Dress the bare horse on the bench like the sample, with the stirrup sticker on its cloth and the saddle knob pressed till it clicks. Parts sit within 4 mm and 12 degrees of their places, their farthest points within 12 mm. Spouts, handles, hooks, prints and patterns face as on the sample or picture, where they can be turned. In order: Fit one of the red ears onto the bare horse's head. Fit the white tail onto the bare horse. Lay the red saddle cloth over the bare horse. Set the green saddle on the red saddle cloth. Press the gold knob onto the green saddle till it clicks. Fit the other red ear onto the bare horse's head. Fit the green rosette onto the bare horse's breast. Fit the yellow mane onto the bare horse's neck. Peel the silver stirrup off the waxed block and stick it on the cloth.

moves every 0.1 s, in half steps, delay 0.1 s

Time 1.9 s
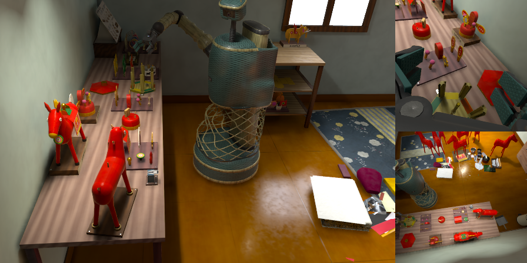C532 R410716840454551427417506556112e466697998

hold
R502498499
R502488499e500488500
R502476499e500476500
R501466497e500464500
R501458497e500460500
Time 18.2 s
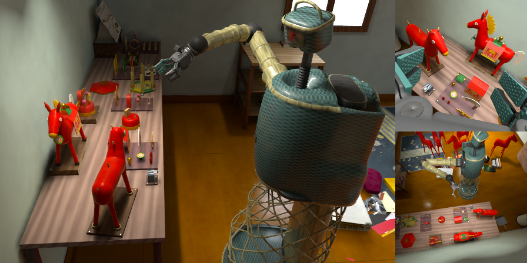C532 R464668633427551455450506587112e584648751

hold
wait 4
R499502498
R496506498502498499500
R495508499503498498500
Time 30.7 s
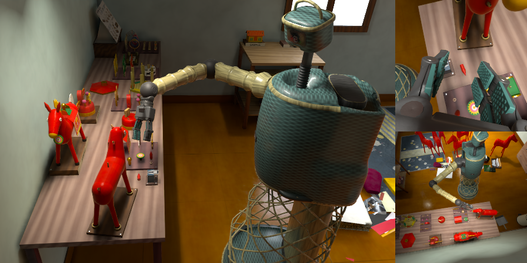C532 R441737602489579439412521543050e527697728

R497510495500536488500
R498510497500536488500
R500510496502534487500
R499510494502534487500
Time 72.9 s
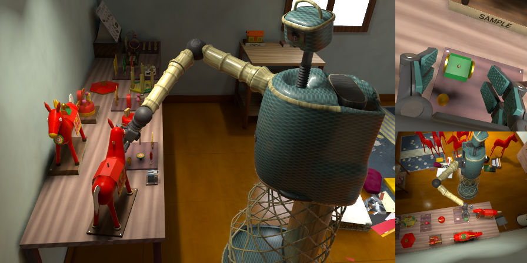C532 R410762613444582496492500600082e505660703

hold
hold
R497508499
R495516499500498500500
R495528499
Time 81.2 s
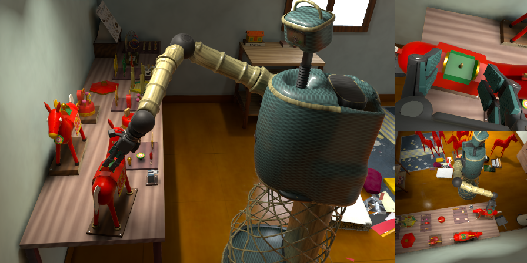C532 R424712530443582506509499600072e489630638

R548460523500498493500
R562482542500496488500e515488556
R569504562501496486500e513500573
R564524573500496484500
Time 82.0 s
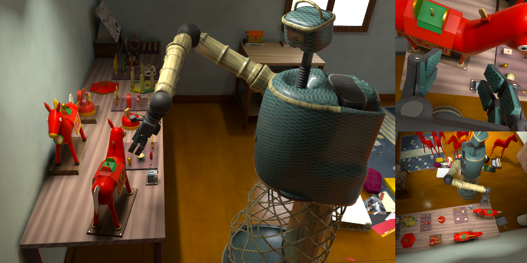C532 R446713555458590504503497600071e496630669

R518552594499498487500
R514552594500498488500e523540586
R507550594500496488500
R498550592502496487500
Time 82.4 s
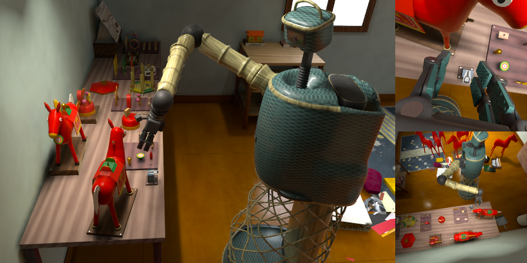C532 R450724575466594502501498600046e501638688

R494550592502498487500
R487548589500498488500
R482550587500498488500e528542560
R472552586501496486500e524546553
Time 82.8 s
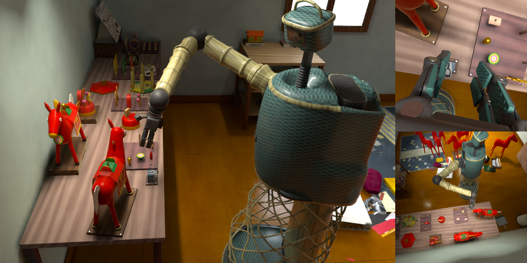C532 R448735595475597502498498600046e507646702

R461552583500496484500
R446550567499496482500
R432548547500494481500
R422552521501494478500
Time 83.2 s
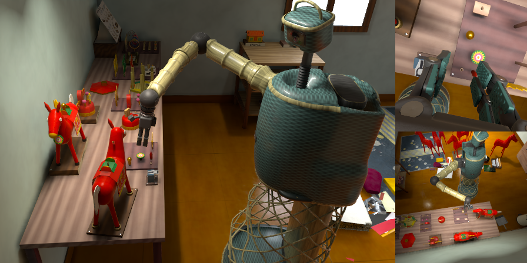C532 R438746611487599500495499600046e508655706

R423556499500494481500
R443562487502496487500
R467564487500498493500
R486550492
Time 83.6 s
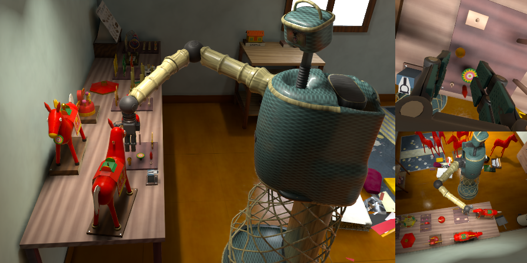C532 R425757611500600501491499600046e500662697

R495534496e491526493
R499516498
hold
hold
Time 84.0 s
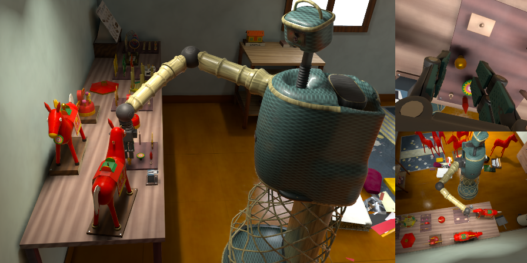C532 R423766611501600500491500600046e498668695

R502498499
R502500499
R502510499
R502520499
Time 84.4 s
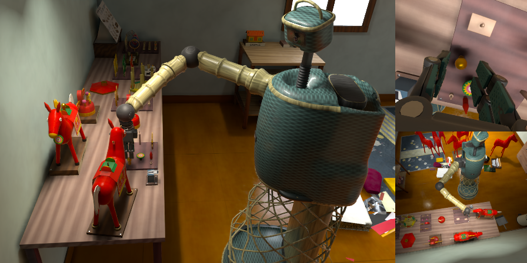C532 R423766610501600500491500600046e498667695

R499530498
R499534498
R502530499
R502518499
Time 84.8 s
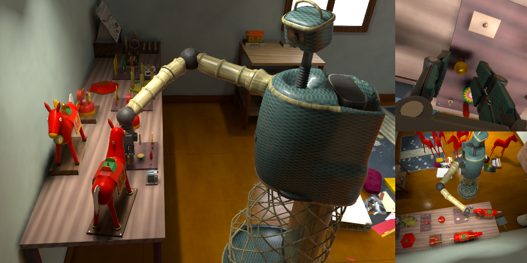C532 R423772610501600500491500600046e497671694

R502508499
hold
hold
R500498500500500500464
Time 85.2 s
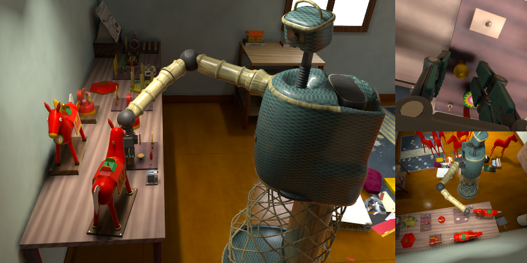C532 R423774610501600500491500600046e497672694

hold
R500500500
hold
hold
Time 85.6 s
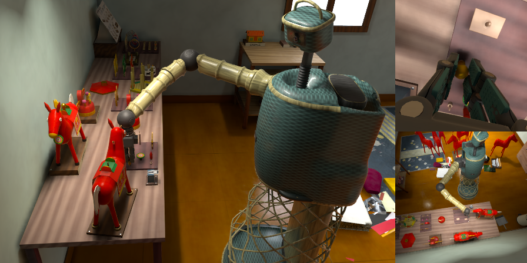C532 R423774610501600500491500600020e497672694

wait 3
R500502500
hold
hold
R500490500
R500478500
R500466500
R504462500
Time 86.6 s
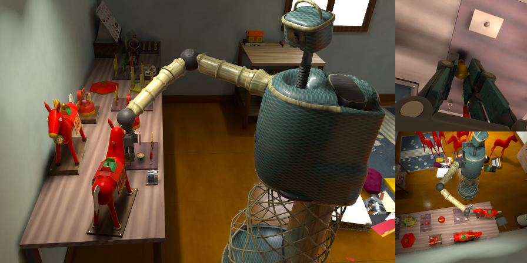C532 R423772610501600500491500600020e497670694

R517456501
R533454504500502500500
R563462505500504500500
R589470501499504498500e535476544
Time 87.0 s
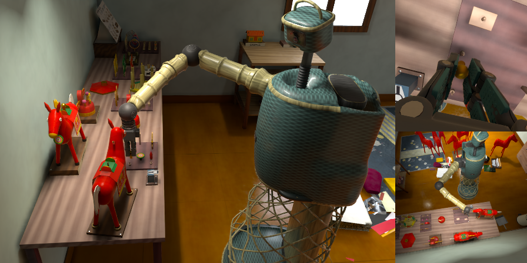C532 R428762611500600500492500600020e501663700

R600470488501504497500e531478537
R597460471501504497500e522472522
R578446451501506497500e510462501
R557432439e498460485
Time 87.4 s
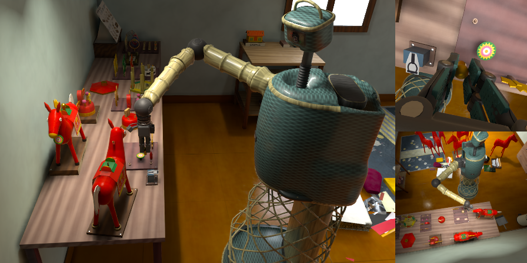C532 R447756609500600500494500600020e506659705

R540422430499504498500e489458469
R526418426500506500500e483454459
R513418423
R502420420499504498500
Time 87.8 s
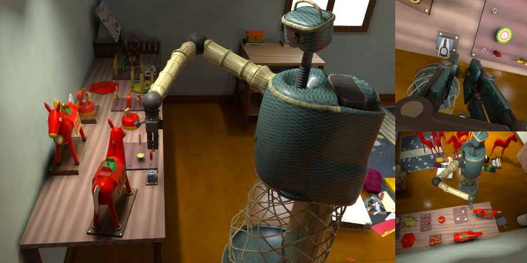C532 R456740595500600501499499600020e505649700

R490422420499504498500
R480424423500504500500
R472428421500504500500
R466432418500504500500e472476426
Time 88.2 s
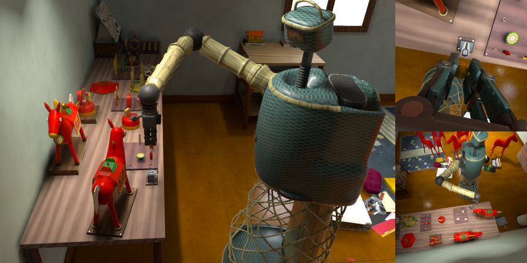C532 R454720576501600501502499600020e498638682

R457438419
R447442422500504500500
R442448421
R437454421499502503500
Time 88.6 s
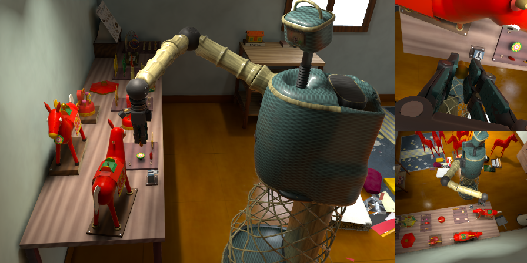C532 R444707559502600501505499600020e493634664

R431462422499502503500
R426470423499504503500
R426484425
R431496434501502502500
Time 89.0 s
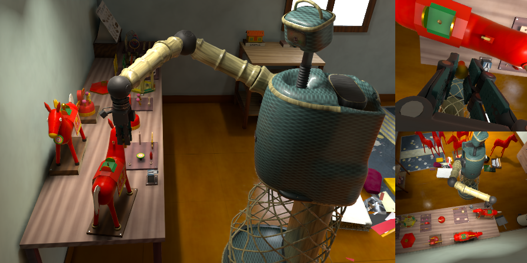C532 R431700544502600501507499600020e489634648

R444518449
R458534464499502503500
R475540482
R490532494
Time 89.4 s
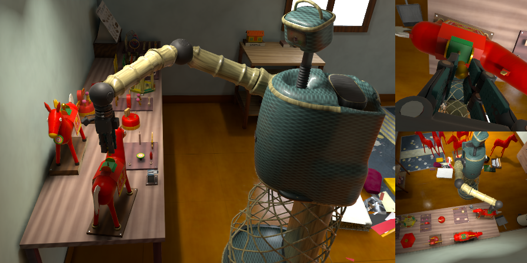C532 R418704531501600501508499600020e485640630

R497520499
hold
hold
hold
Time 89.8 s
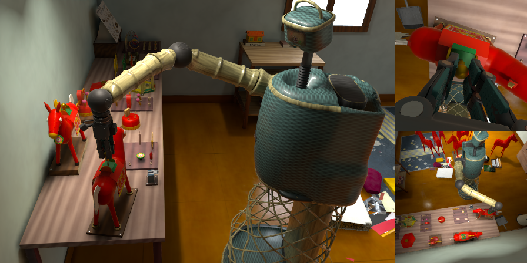C532 R417707531501600501508499600020e484641630

R501506502499500498500
R500512500498500497500
R500514500
R502514499
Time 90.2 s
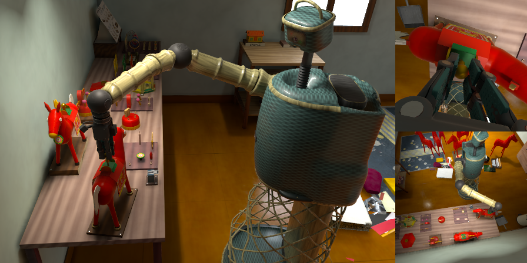C532 R417709531502600500508500600020e484642630

R502516499
R500516500
R500518500
R500516500
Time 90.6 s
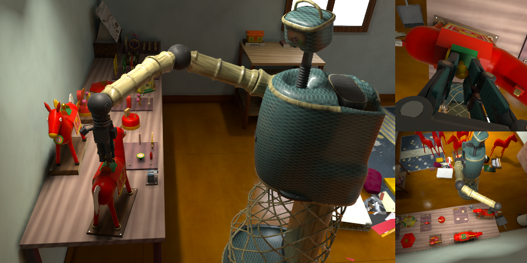C532 R417712531502600500508500600020e484644630

R500510500
hold
hold
R500512500
R500520500
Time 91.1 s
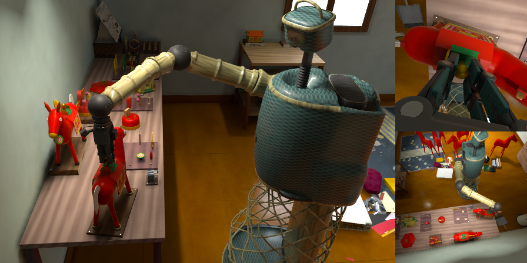C532 R417713531502600500508500600020e483645630

R500526500
R500532500
R500532500
R500522500
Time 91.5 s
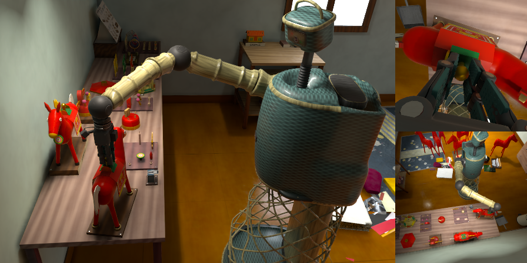C532 R418715531502600499508501600020e483645631

R500510500
R500498500
R500490500502500499500
R500482500
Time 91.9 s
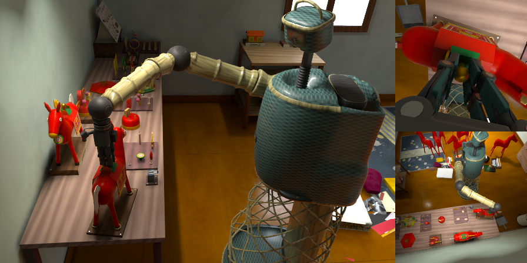C532 R417716531502600500508500600019e483645630

R500480500
hold
hold
R500502500
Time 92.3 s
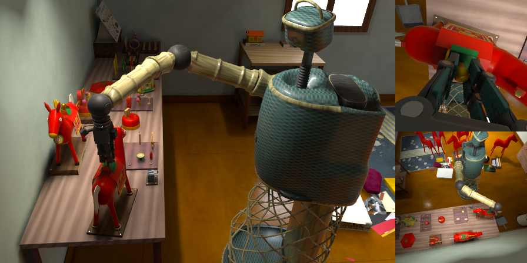C532 R418713531502600500508500600019e483644630

hold
hold
hold
R500498500
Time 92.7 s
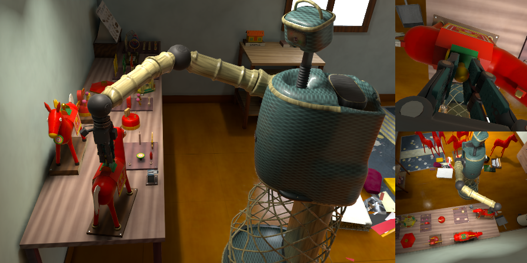C532 R418713531502600500508500600019e483644630

hold
hold
hold
hold
R502496499
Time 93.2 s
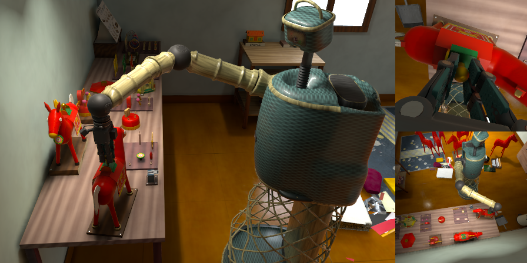C532 R417713531502600500508500600019e484644630

R501492497
R499498498
R500512500
R501522502
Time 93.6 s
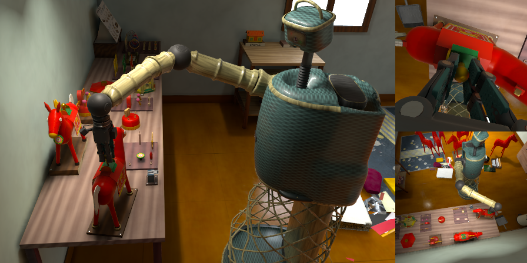C532 R417712531502600500508500600019e484644630

R500522500
R500518500
R502514499e495518503
R500514500e496514500
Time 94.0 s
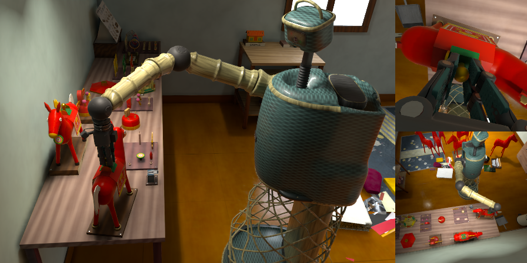C532 R418716531502600500508500600019e483646630

R500514500501500497500
hold
hold
R500508500
R500502500
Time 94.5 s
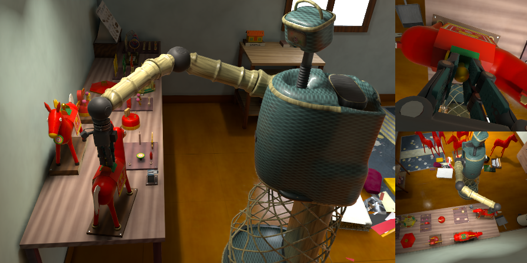C532 R417716531503600500508500600019e483646630

R500498500
R500494500
hold
hold
R500494500500500500510
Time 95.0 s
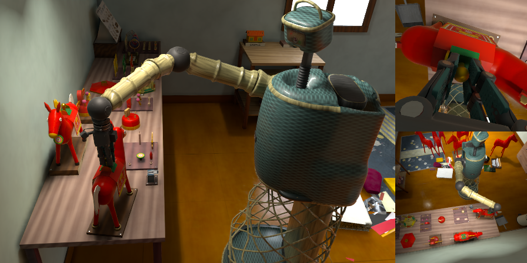C532 R417716531503600500508500600019e483646630

R500494500500500500506
hold
hold
R502496499
